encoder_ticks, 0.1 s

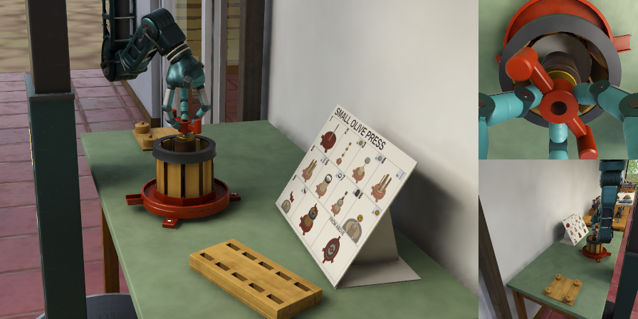R joints 75 -10 139 21 -93 153, 185 -243 221, 0 -2 -100, -76 65 -1, 27, tips 0 -22 152, 20 12 152, -17 10 151. Torso joints 800. Base. Camera -221 -1804 723, 31 88 -35, 95 -32 3
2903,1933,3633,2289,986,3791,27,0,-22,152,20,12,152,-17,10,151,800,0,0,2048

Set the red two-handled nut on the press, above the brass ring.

2888,1924,3639,2254,1007,3828,13,0,11,131,-17,-10,123,13,-8,130,800,0,0,2048
